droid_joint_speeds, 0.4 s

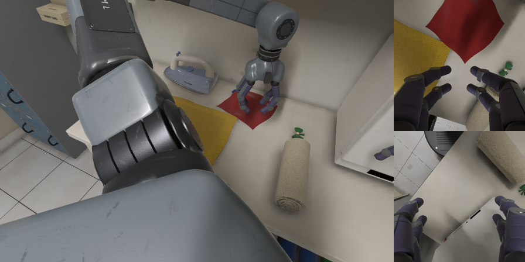R joints 92 13 -83 91 92 -97 -12, 608 105 197, 0 0 -100, 0 100 0, 151, tips 22 -87 176, 22 87 176, -22 87 176, -22 -87 176. L joints 24 118 -40 109 -69 70 -21, 434 511 134, 0 -1 -100, 93 -36 0, 40, tips 22 32 176, 22 -27 176, -22 -27 176, -22 27 176. Torso joints 663. Head 71 49. Camera 75 74 602, 21 62 -75, 95 -32 0

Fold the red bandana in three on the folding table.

[0.00, 0.00, 0.00, 0.00, 0.00, 0.00, 0.00, 0.00, 0.000, 0.000, 0.000, 0.000, 0.000, 0.000, 0.000, 0.000, 0.000, 0.000, 0.000, 0.000, -0.17, -0.09, 0.11, -0.28, 0.02, 0.03, 0.52, 0.84, 0.000, -0.009, -0.005, 0.000, 0.024, -0.008, 0.000, 0.022, -0.008, 0.000, -0.024, -0.008, 0.000, 0.00, 0.00]
